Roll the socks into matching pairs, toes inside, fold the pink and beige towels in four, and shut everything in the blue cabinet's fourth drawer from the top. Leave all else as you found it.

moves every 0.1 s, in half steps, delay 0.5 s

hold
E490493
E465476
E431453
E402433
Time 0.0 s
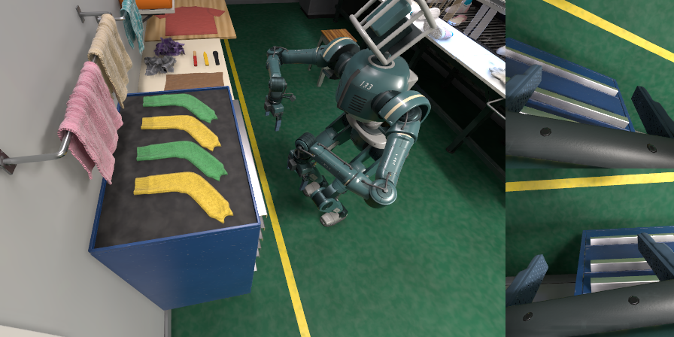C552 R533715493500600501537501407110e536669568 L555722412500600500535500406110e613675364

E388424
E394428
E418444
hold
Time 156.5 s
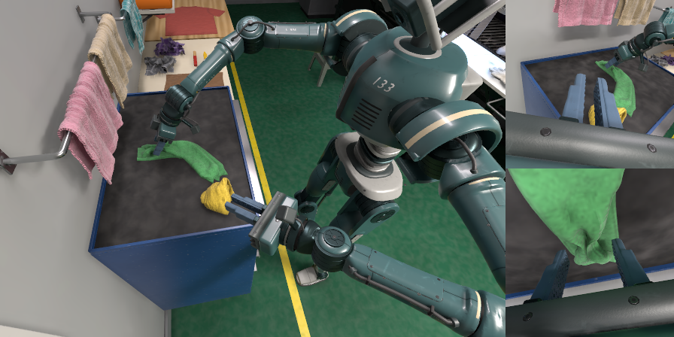C552 R425664398451587491518500402057e502592454 L493618320416518551552500585013e604594257

hold
hold
hold
hold
hold
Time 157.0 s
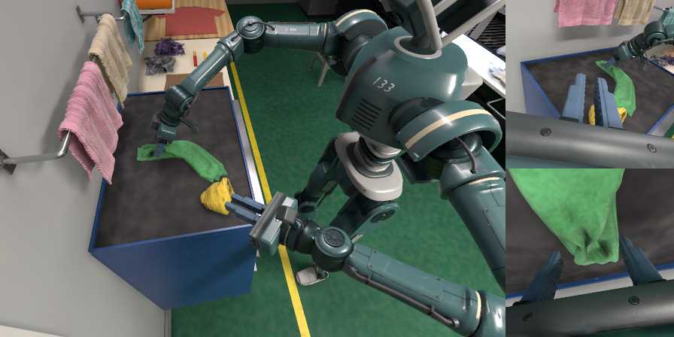C552 R425664398451587491518500402073e502592454 L493618320416518551552500585013e604594257

hold
hold
R498500500
R492502499
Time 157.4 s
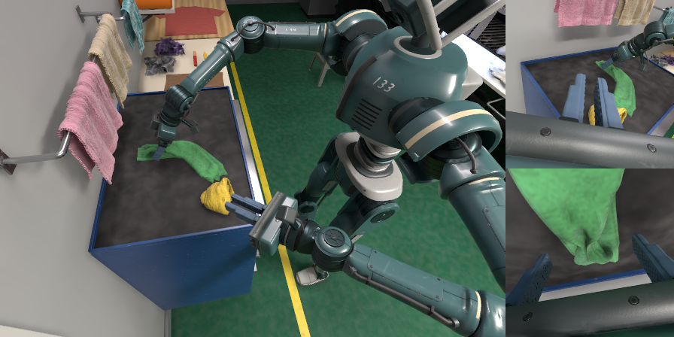C552 R425664398451587491518500402098e502592454 L493618320416518551552500585013e604594257

R491504496
R491506496
R491504496
R490504498
R490504498
R492506499
R496508497
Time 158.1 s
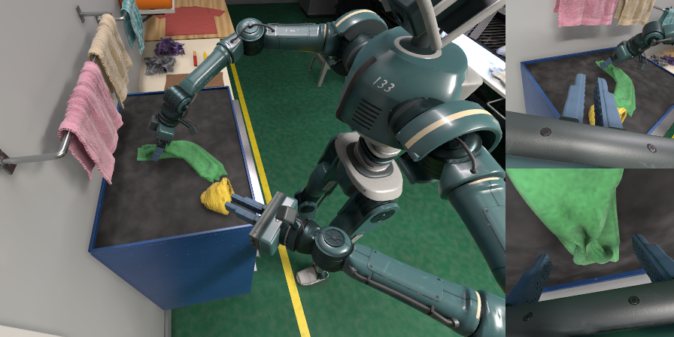C552 R424664397451587491518500402098e502593452 L493618320416518551552500585013e604594257

R498508500
R498508500
R498508500
R500508500
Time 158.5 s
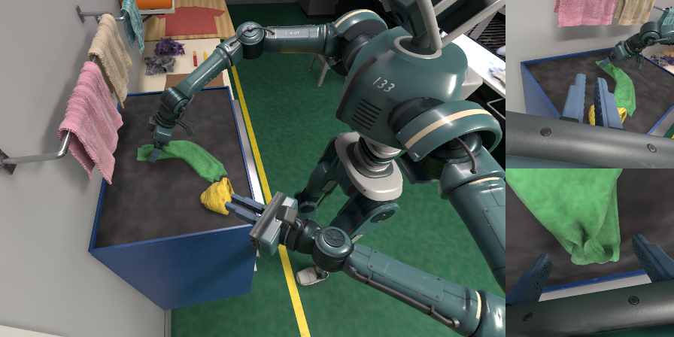C552 R421665397451587491518500402098e502594450 L493618320416518551552500585013e604594257

R500508502
R500508502
R500510500
R500500500
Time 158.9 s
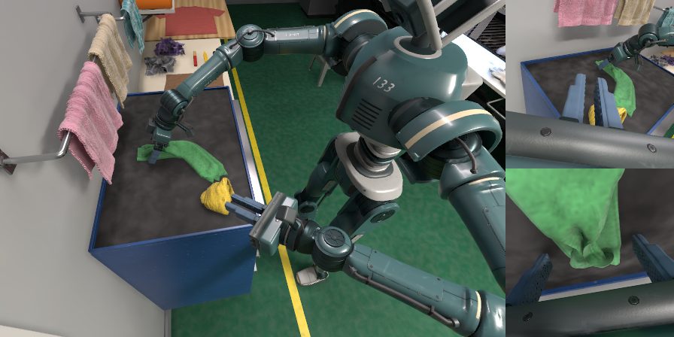C552 R421667396451587490519500402098e502596449 L493618320416518551552500585013e604594257

hold
hold
hold
hold
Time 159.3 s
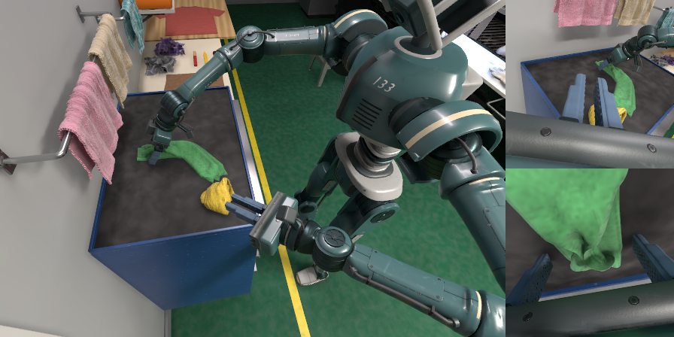C552 R421668396451587491518500402098e502597448 L493618320416518551552500585013e605594257

hold
R500500500500500500496
hold
R500500500500500502496
hold
R500500500500500500496
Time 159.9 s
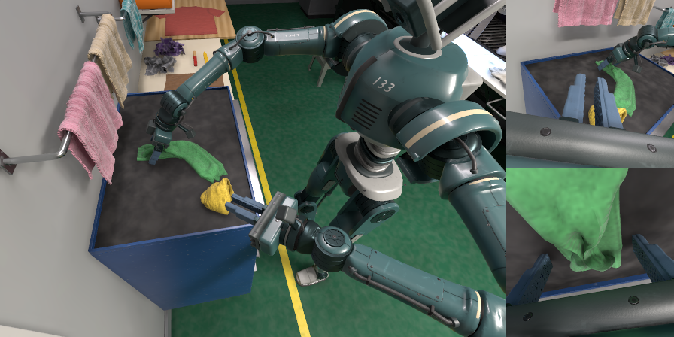C552 R421668396451587491519500402098e502597448 L493618320416518551552500585013e604594257

hold
R500500500500500500496
hold
R500500500500500500496
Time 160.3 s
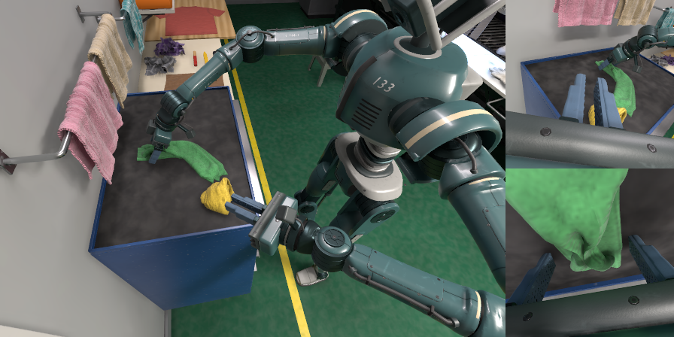C552 R421668396451587491518500402090e502596448 L493618320416518551552500585013e604594257

hold
R500500500500500500496
hold
R500500500500500500496
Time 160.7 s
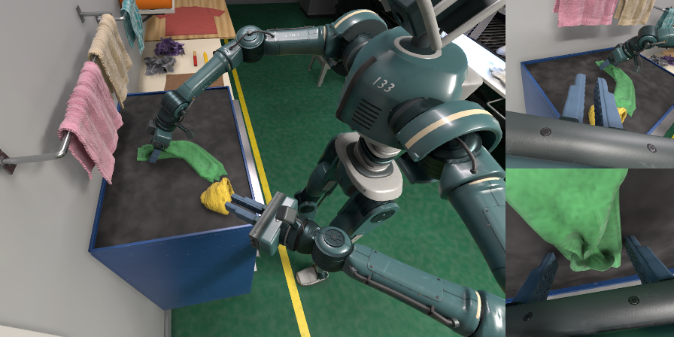C552 R421668396451586490518500402082e502596448 L493618320416518551552500585013e604594257

hold
R500500500500500500496
hold
R500500500500500500496
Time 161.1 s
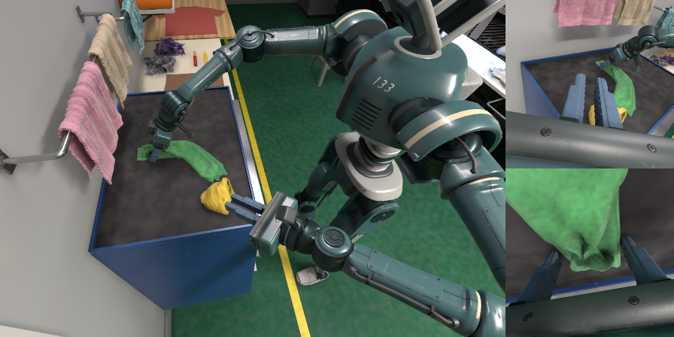C552 R421668396451586490518500402074e502596448 L493618320416518551552500585013e604594257

hold
R500500500500500500496
hold
R500500500500500500496
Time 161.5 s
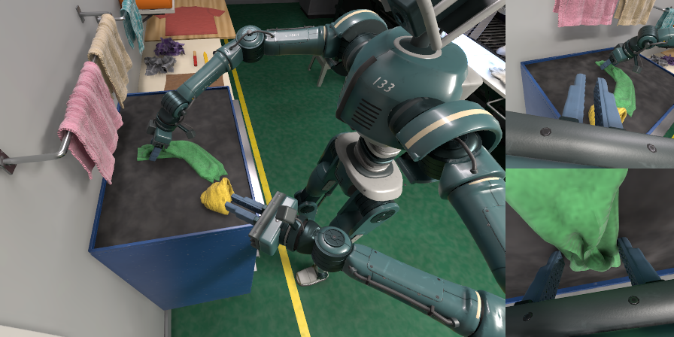C552 R421668396451586490518500402066e502596448 L493618320416518551552500585013e604594257

hold
hold
hold
R500500500500500500496
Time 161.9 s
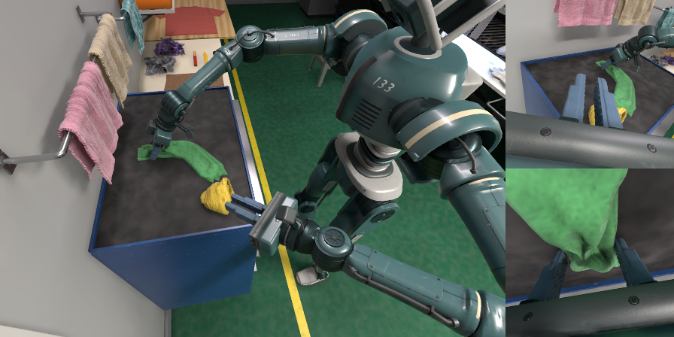C552 R421668396451586490518500402058e502596449 L493618320416518551552500585013e604594257

hold
R500500500500500500496
hold
R500500500500500500496
hold
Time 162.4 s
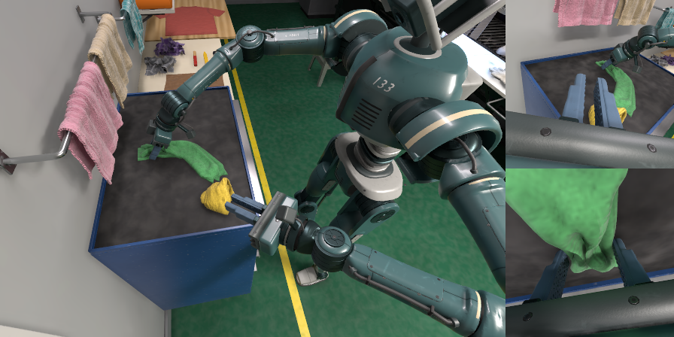C552 R421668396451586490518500402054e502596449 L493618320416518551552500585013e604594257

R500500500500500500497
hold
hold
hold
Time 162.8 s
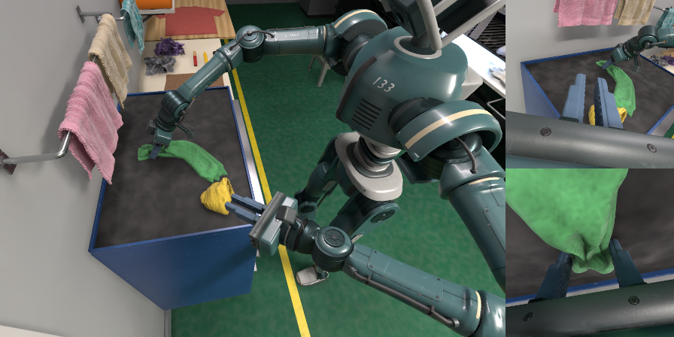C552 R421668396451586490518500402046e502596449 L493618320416518551552500585013e604594257

R500500502500500500496
hold
R500500500500500500496
hold
R500500500500500500496
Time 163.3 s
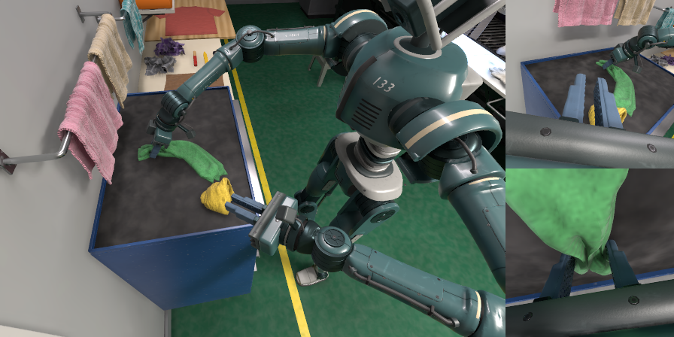C552 R421668396451586490518500402039e502596449 L493618320416518551552500585013e604594257

hold
R500500500500500500497
hold
hold
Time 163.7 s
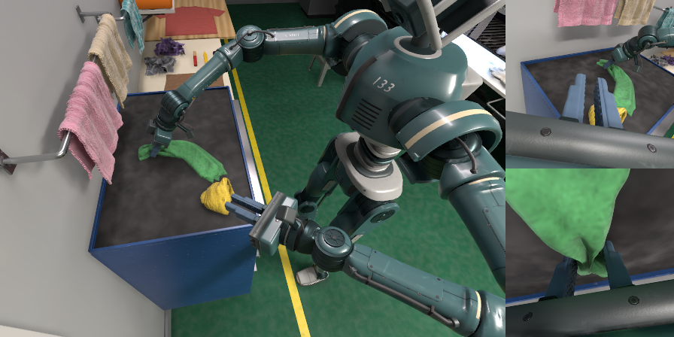C552 R421668397451586490518500402031e502596449 L493618320416518551552500585013e604594257

hold
R500500500500500500496
hold
R500500500500500500496
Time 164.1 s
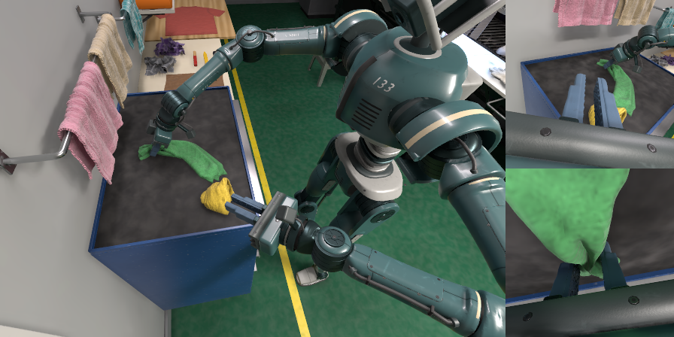C552 R421668397451586490518500402024e502596449 L493618320416518551552500585013e604594257

hold
R500502500500500500496
hold
R500500500502500500497
hold
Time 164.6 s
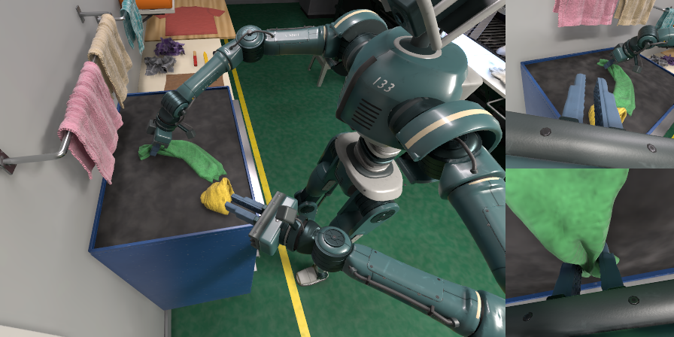C552 R421668396451586490518500402020e502596449 L493618320416518551552500585013e604594257

R500500500500500500497
hold
hold
hold
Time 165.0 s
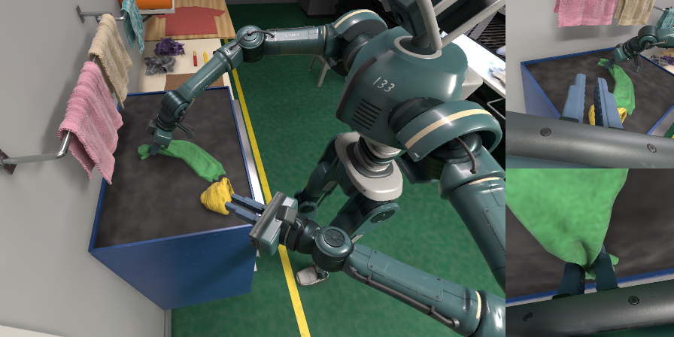C552 R421668396451586490518500402012e502596449 L493618320416518551552500585013e604594257

R502472500
R506444499500500502500
R509430498499500506500
R513432498
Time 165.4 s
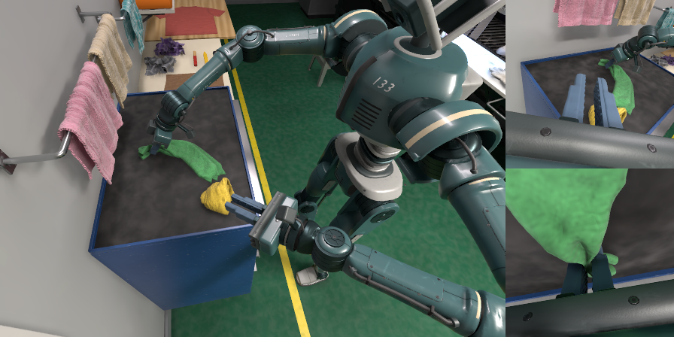C552 R421668396451586491518500402007e502596448 L493618320416518551552500585013e604594257

R513434498499500504500
R513434496497500504500 L500500500500500500540
R515436495497496506500 L500500500500500500540
R519436495499494508500 L500500502498502500540
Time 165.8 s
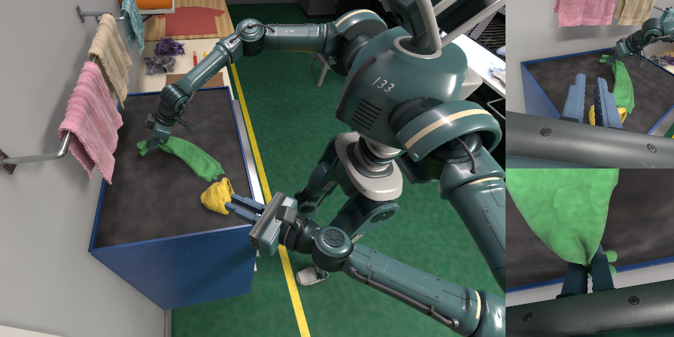C552 R422660396449586491519500402007e502592451 L493618320416518551552500585013e604594257

R523436494499492508500 L499502504498502498540
R526436493497492507500 L499502504498502498540
R528436491497492507500 L499502506498502498540
R532436490499490508500 L499502506498504498540
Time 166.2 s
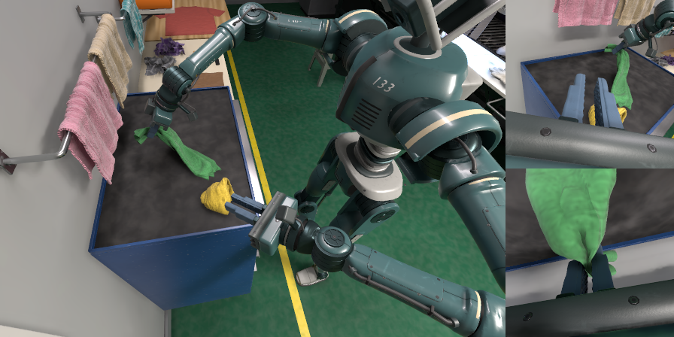C552 R424645396446584489519499402007e502583456 L493618320416518551552500585018e604594257

R534436490498490510500 L499502508498504498540
R535436488496492509500 L498504510498502498540
R537438489497492507500e516468521 L496504509498502498534
R537440489497490507500e517466519 L496502509
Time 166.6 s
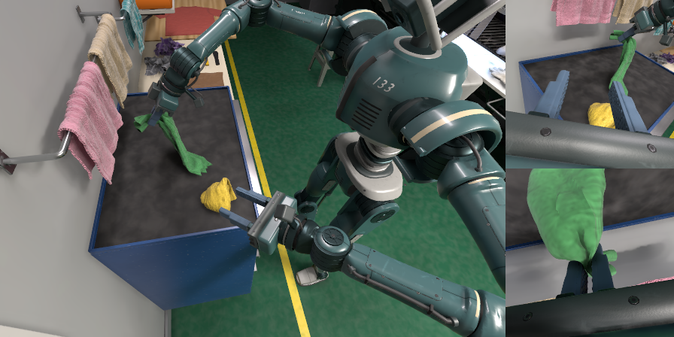C552 R430631395442580484524499403007e505576463 L493618320417519553554501584054e604593257

R535444486496490509500 L496502509498502498500
R533444486496492509500 L498504512
R529448485499492508500 L496504511498502500500
R528448483499490508500 L496506511498504498500
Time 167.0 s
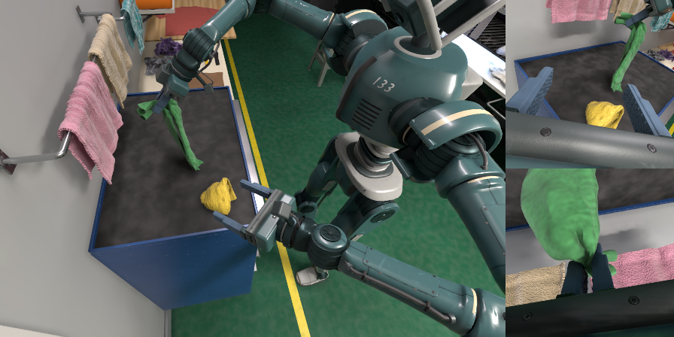C552 R437617392438575479531499405007e508569469 L492619322419521554556500583090e602592257

R526452482497490507500 L496504511
R522454482497490507500 L495502513498504498500
R520458479497488507500 L495504515498506498500
R521458475497486506500 L495504515498506498500
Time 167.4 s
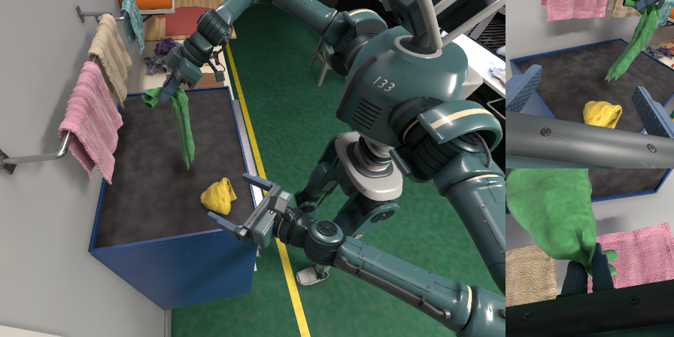C552 R445605390434570473537499407007e511563473 L491619325420522555557501582110e599590257

R521460473497486506500 L497506518497506495500
R519460473497486506500 L494504519497506495500
R519462473495486505500 L494506521496506497500
R517464473495486505500 L494508521498506498500
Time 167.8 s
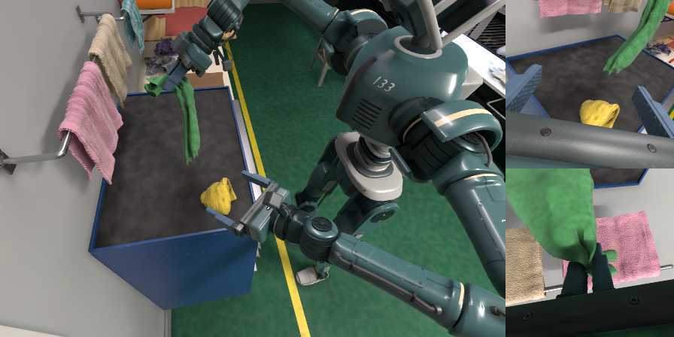C552 R450594386433566466544500410007e514559475 L490620327422524557559501580110e596589257

R515470472497486506500 L492506519498506498500
R513474472497488506500 L494506519497506495500
R511478474497488506500 L494504519497504495500
R511480476497490506500e501492492 L494504519498504498500
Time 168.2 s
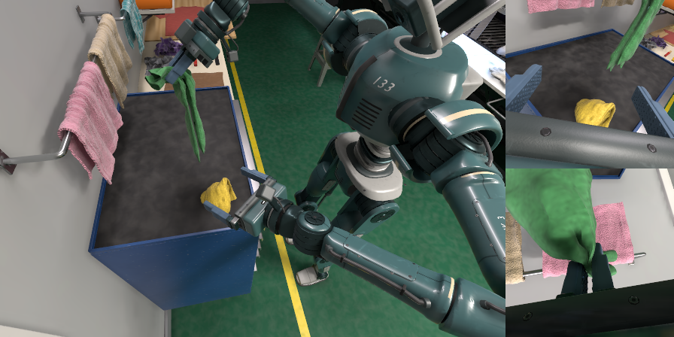C552 R455586380434562458553499415007e515557475 L489621331425527561563501578110e591586257

R509484475495490505500e501492492 L494506519498506498500
R509484473495490505500e500496492 L494506519496506497500e481498505
R509488475497492504500 L495504517496506497500e480494507
R506490479497492504500 L495504517497506495500e481496505
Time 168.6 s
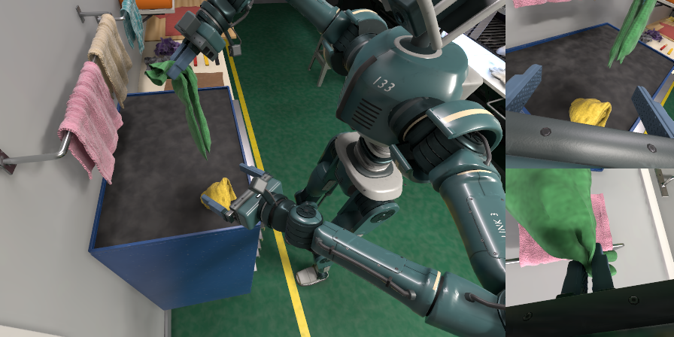C552 R458579374436558450561500421007e515555474 L488623336429530563567500575110e586584258

R503494486 L498502512e489498502
L499502504e498498500
hold
hold
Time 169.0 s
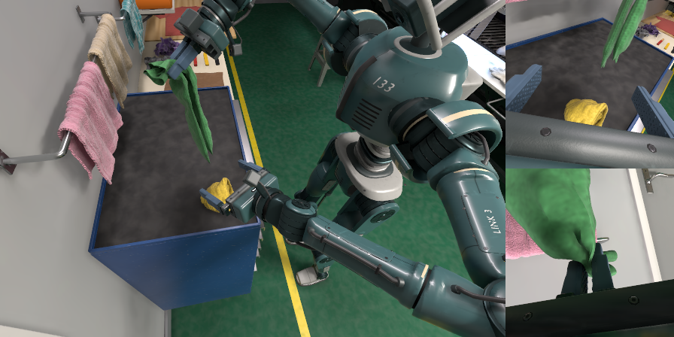C552 R460576368438554444567500426007e515554472 L487624340432533565569501572110e581582260

hold
hold
hold
hold
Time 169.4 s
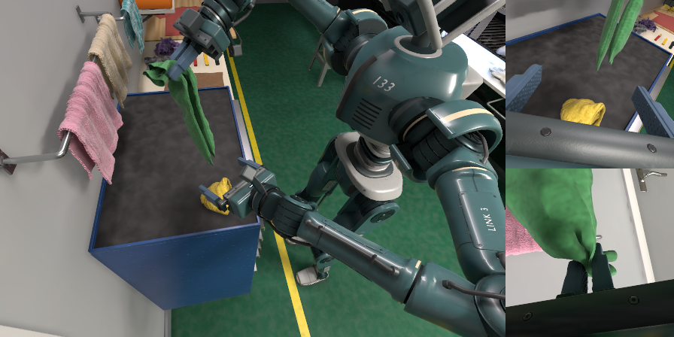C552 R461575366439553441569500428007e514554471 L486624342434535567571500570110e579582260

hold
hold
hold
hold
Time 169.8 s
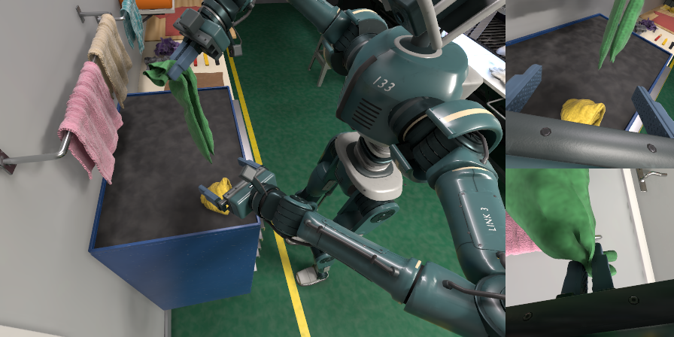C552 R461575366439553442569500428007e514554471 L486624342434535567571500570110e579582260

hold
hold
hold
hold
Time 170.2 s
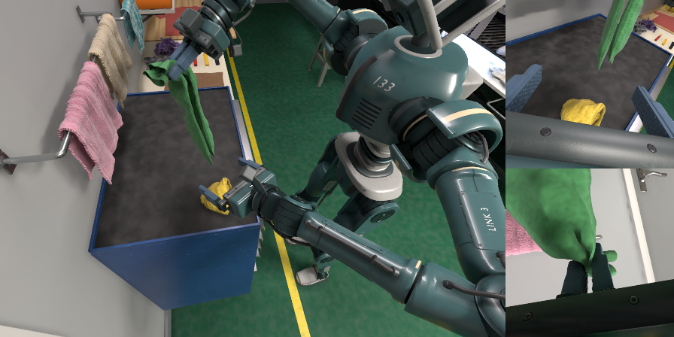C552 R461575366439553442569500428007e514554471 L486624342434534567571500571110e579582260

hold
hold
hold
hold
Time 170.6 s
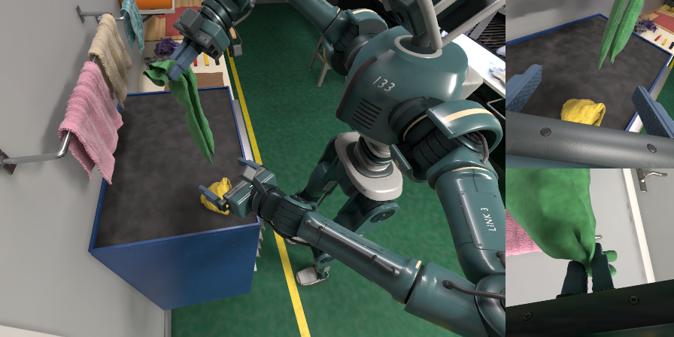C552 R461575366439553442569500428007e514554471 L486624342434534567571500571110e579582260

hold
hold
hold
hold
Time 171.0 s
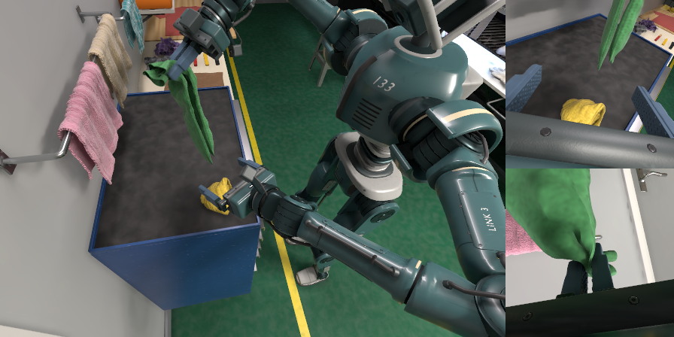C552 R461575366439553442569500428007e514554471 L486624342434534567571500571110e579582260

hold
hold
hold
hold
